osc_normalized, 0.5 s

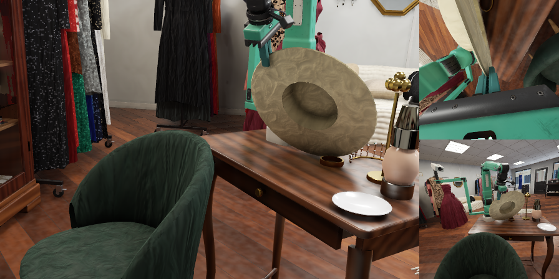R 247 98 282, -44 -18 -88, 85 23 -47, 3. Camera 1108 924 382, -61 -75 -27, -78 62 4

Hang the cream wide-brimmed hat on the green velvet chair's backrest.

[0.009, -0.003, -0.003, -0.003, 0.003, -0.016, 1.00]
